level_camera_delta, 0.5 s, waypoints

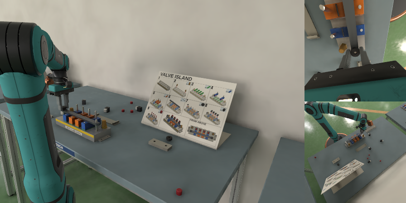R -439 379 1029, 0 100 0, -50 0 -86, 27. Camera 469, 1 31 95, 100 -4 0

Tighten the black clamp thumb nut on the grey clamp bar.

R500500500500599500488
